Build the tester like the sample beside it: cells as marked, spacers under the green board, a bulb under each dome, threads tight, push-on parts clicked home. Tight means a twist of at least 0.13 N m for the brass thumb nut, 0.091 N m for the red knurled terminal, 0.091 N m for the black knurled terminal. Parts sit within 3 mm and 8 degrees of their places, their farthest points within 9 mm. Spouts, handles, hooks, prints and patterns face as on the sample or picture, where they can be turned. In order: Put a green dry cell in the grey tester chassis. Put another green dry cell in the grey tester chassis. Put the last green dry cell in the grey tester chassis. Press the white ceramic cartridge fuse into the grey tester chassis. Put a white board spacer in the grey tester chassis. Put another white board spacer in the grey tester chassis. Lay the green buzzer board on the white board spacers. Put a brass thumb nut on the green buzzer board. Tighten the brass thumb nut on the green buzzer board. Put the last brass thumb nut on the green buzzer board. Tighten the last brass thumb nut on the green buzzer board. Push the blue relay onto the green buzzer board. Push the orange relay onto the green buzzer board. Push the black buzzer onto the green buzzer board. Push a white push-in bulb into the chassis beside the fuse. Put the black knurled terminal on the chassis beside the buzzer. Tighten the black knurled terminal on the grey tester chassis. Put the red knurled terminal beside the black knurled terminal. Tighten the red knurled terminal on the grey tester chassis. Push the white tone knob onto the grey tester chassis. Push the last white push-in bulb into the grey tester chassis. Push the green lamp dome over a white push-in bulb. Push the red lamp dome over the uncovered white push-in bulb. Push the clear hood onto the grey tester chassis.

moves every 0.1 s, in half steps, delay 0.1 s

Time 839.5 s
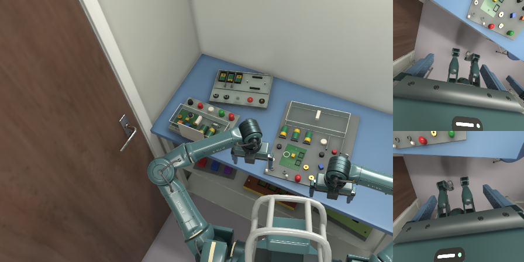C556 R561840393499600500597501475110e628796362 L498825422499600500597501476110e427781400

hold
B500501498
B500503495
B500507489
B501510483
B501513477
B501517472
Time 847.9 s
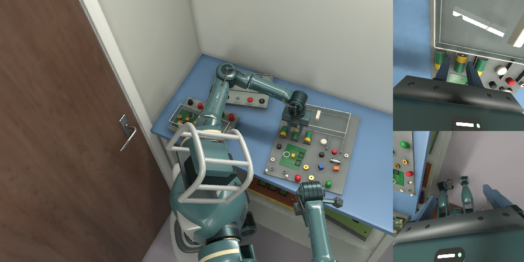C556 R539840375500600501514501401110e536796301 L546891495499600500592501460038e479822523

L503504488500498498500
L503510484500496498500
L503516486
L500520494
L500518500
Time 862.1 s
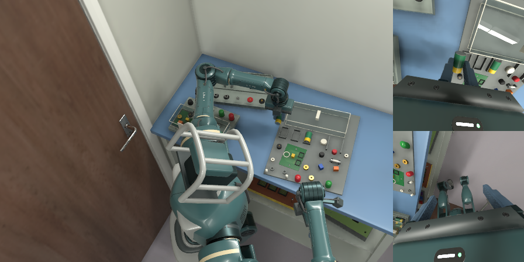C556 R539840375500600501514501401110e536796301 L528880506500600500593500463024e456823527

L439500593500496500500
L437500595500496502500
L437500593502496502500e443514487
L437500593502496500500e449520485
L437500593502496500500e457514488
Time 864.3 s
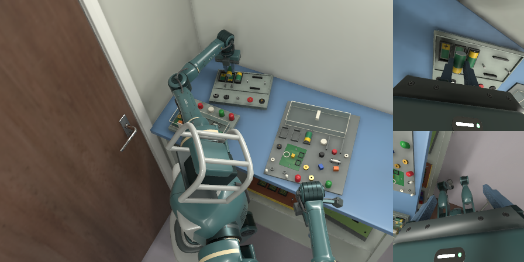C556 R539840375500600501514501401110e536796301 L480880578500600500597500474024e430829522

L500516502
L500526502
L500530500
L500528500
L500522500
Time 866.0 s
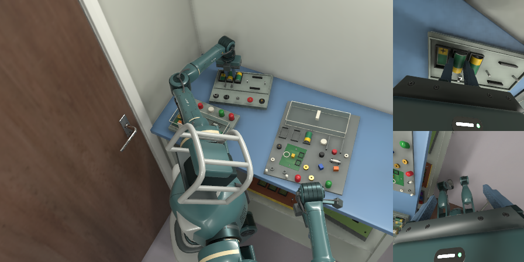C556 R539840375500600501514501401110e536796301 L480890578500600501597501474024e431828523

L500534502
L500540502
L500506504
hold
L502506502
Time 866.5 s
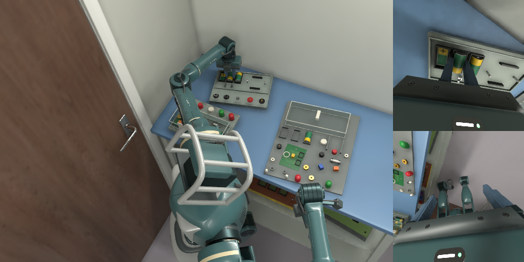C556 R539840375500600501514501401110e536796301 L480890578499600501597501474024e431828523

hold
hold
hold
L500506500
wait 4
L500500500
hold
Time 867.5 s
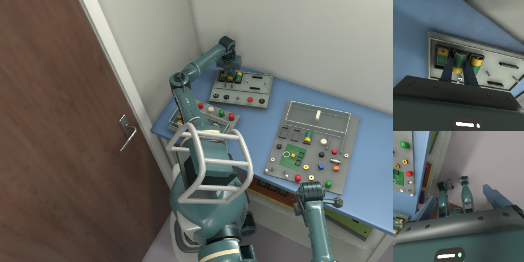C556 R539840375500600501514501401110e536796301 L480890578499600500597501474024e431828523

hold
hold
L500502500500500500510
L500502500500500500506
hold
hold
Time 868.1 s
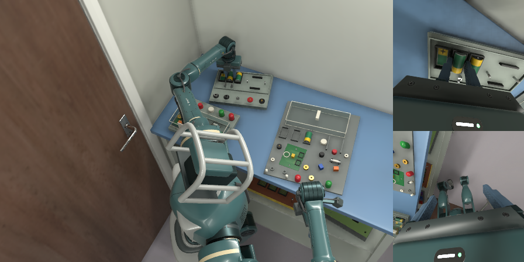C556 R539840375500600501514501401110e536796301 L480890578499600500597501474030e431828523

L500496500
L500488500
L502482496500500500507
L511476485
L526474469
L545480448
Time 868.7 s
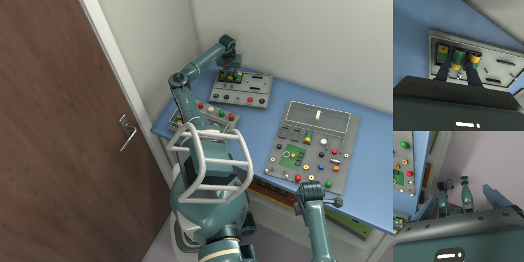C556 R539840375500600501514501401110e536796301 L481887577499600500597501474037e430828522

L560488431500502500500
L566496424
L569500420498504500500
L571500420e522502505
L571500420
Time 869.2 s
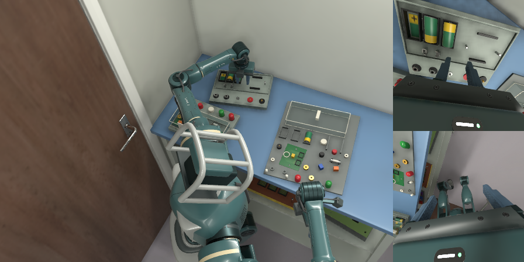C556 R539840375500600501514501401110e536796301 L496884559499600501596501472037e431827523

L571500420500502498500
L569500420500504500500
L571500420498504500500
L571500420
L569500420498502500500
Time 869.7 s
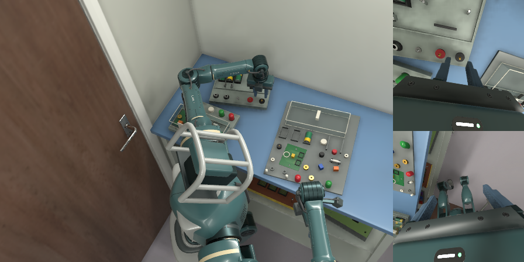C556 R539840375500600501514501401110e536796301 L515884538499600501595501470037e442826526

L571500420500504500500
L571500420
L571500418500502498500
L569500420498504498500e577486492
L568500422e581484488
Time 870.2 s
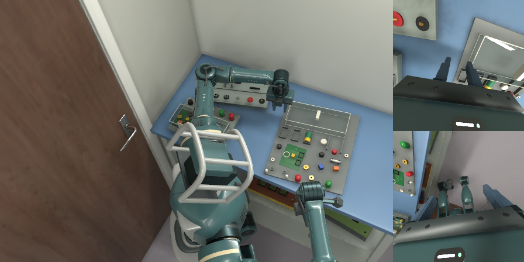C556 R539840375500600501514501401110e536796301 L534884516499600501595501468037e460824527

L571500420500502500500e587488483
L568502422500502500500e587492477
L564502425e578490474
L556504435500504498500
L543506450
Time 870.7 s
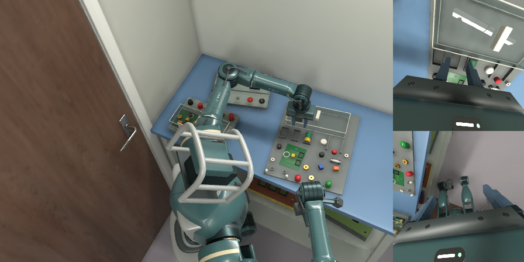C556 R539840375500600501514501401110e536796301 L552884495499600500594501466037e483820522

L528508468500502500500
L515506483
L506504494
hold
hold
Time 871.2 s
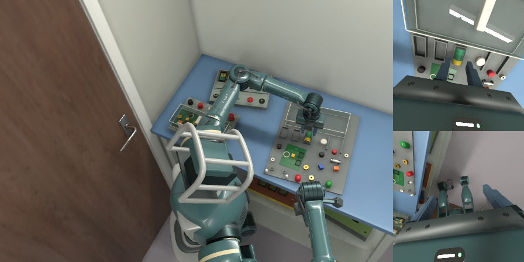C556 R539840375500600501514501401110e536796301 L559886487499600500593501464037e492820518

L500500500
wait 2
L500508500500502500500
L500518500500504500500
L500530500
L500538500
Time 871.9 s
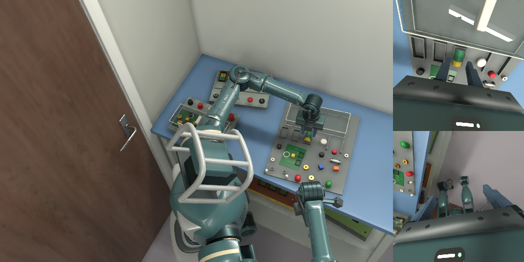C556 R539840375500600501514501401110e536796301 L559888487500600500593500463037e492821518

L500534500
L500524500
L500512500
hold
hold
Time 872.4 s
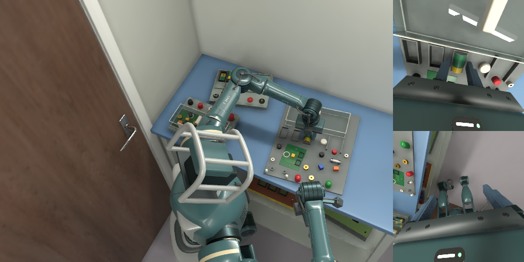C556 R539840375500600501514501401110e536796301 L559895487500600500593500463037e493824517

L500500500500500500463
hold
hold
hold
hold
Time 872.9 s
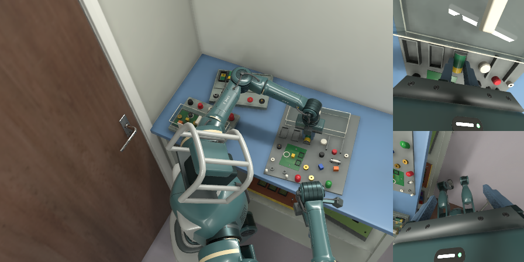C556 R539840375500600501514501401110e536796301 L559895487500600500593500463024e493824517

hold
L500488500
L500472500
L500450500
L500436500
L494446506
L485464515500496500500
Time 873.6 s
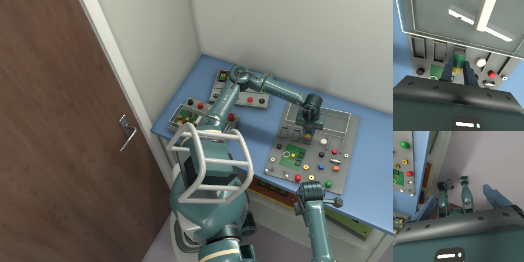C556 R539840375500600501514501401110e536796301 L559886487500600500593500463024e492821518

L472480529498482500500
L462488542498466500500
L451494551500454500500
L447496557500446500500
L445498559500442500500
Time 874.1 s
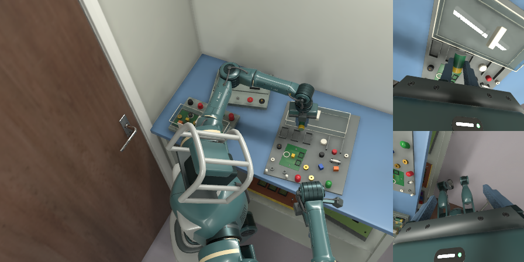C556 R539840375500600501514501401110e536796301 L551880496500600500599500484024e481820522

L445500559500442502500
L445500559500442502500
L445500559500442500500
L443500559500442500500
L443500559500442500500
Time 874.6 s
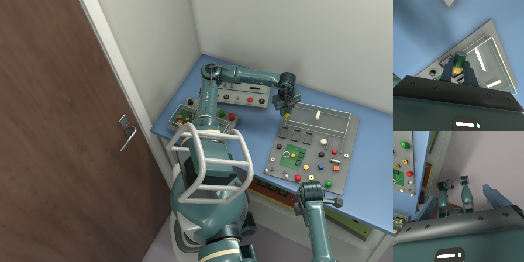C556 R539840375500600501514501401110e536796301 L536880511500600500593500537024e463822527

L445500559500442500500
L445500559500442502500
L445500559500442502500
L443500561500442500500
L443500559500444500500
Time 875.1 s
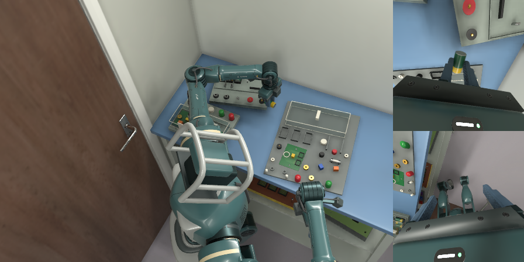C556 R539840375500600501514501401110e536796301 L521880527500600500559500580024e446825526

L445500559502444500500e455514489
L445500559502444500500e459514488
L445498559500442500500e459514488
L445498557500442500500
L443502559500442502500
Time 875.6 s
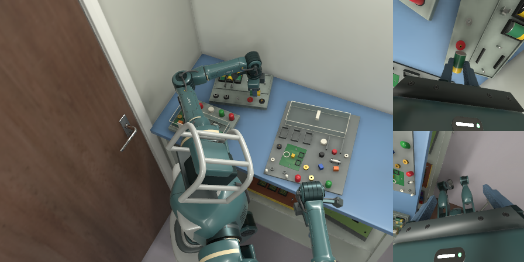C556 R539839375500600501514501401110e536796301 L506879543501600500510500600024e433828524

L445500559500444502500
L445498559500442500500
L445500559500442500500
L443500559500444500500e484508493
L443500559502444500500e488508495
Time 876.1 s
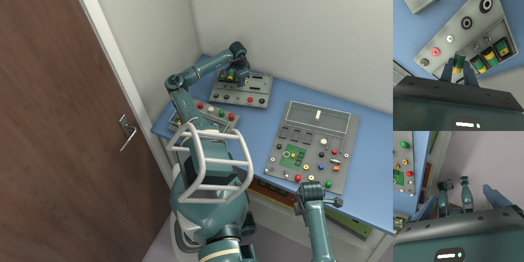C556 R539840375500600501514501401110e536796301 L491880559500600500457500590024e426829521

L445500559502442502500e492506496
L447500557500442502500
L449500553500442500500
L457502546502444500500
L466504536502448500500
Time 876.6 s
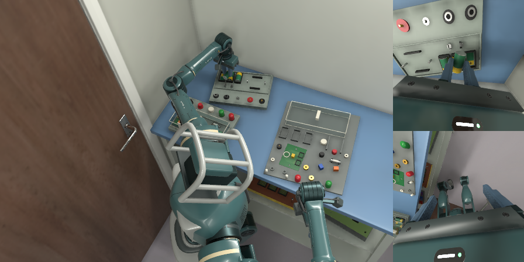C556 R539840375500600501514501401110e536796301 L476880575500600500417500555024e425830520

L479506525500462500500
L487506513500474502500
L494502506
hold
hold
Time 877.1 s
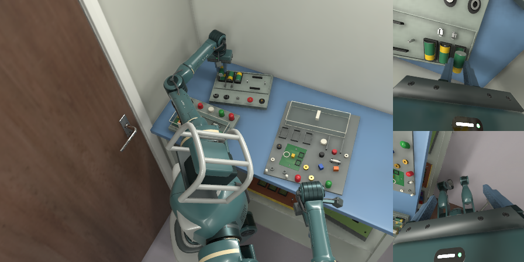C556 R539840375500600501514501401110e536796301 L470881581499600500403499526024e425829521

hold
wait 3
L502508500500498498500
L502516500e500508500
L500524500498498498500e502512500
L500528500
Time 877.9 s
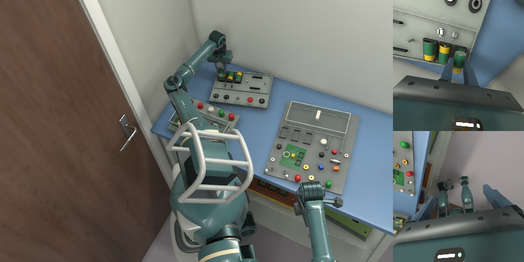C556 R539840375500600501514501401110e536796301 L470883581499600500403499526024e425830521

L500526500
L500522500
L500516500
L500512500
L500508500
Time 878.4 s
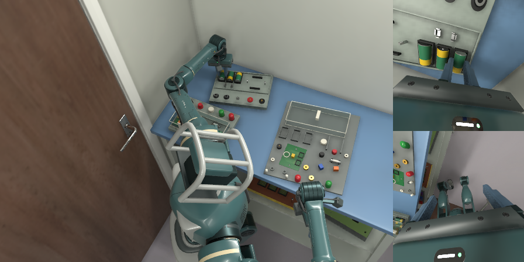C556 R539840375500600501514501401110e536796301 L470889581500600500403500525024e426831521

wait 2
L498508500
L498512500
L498518500
L498522500
L498526502
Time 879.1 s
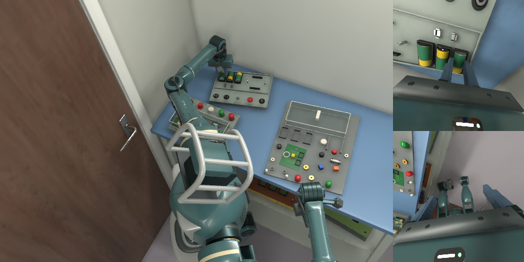C556 R539840375500600501514501401110e536796301 L471890580500600500403500525024e426831521

L498528502
L500528500
L500532500
L502506504
L500506502
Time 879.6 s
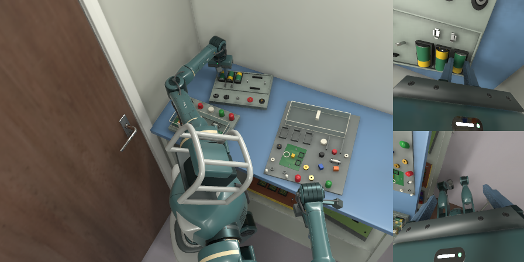C556 R539840374500600501514501401110e536796301 L470890581500600500403500526024e426830521

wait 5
L500506498
hold
hold
hold
hold
L500500500500500500500
hold
hold
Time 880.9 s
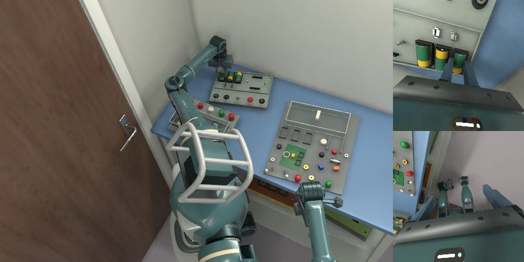C556 R539840375500600501514501401110e536796301 L470890581500600500403500526024e426830521

hold
L500500500500500500510
L500500500500500500506
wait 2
L500498500
L500490500
